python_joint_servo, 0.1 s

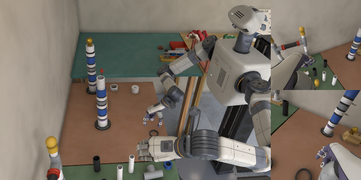R joints 42 19 -73 116 8 -97 97, 465 23 62, 9 25 -97, 96 -28 1, 40, tips 14 9 124, 15 85 125, 6 43 74, -10 40 66, -21 39 60. L joints 75 69 -47 75 109 -80 6, 576 415 368, -10 -52 -85, -98 20 -1, 96, tips 15 12 123, 21 -106 124, 4 -106 125, -13 -107 122, -28 -104 102. Torso joints 627. Camera 783 916 1015, -18 -78 -61, -98 19 5
right.servo_j([0.740, 0.332, -1.272, 2.024, 0.140, -1.687, 1.690])
right.gripper.move(0.040)
right.move_thumb(0.014, 0.009, 0.124)
right.move_index(0.015, 0.085, 0.125)
right.move_middle(0.006, 0.043, 0.074)
right.move_ring(-0.010, 0.040, 0.066)
right.move_little(-0.021, 0.039, 0.060)
left.servo_j([1.316, 1.201, -0.826, 1.311, 1.896, -1.398, 0.100])
left.gripper.move(0.096)
left.move_thumb(0.015, 0.012, 0.123)
left.move_index(0.021, -0.106, 0.124)
left.move_middle(0.004, -0.106, 0.125)
left.move_ring(-0.013, -0.107, 0.122)
left.move_little(-0.028, -0.104, 0.102)
torso.move(0.627)

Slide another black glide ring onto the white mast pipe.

right.servo_j([0.711, 0.320, -1.313, 2.007, 0.105, -1.662, 1.686])
right.move_thumb(0.014, 0.008, 0.124)
right.move_little(-0.021, 0.039, 0.059)
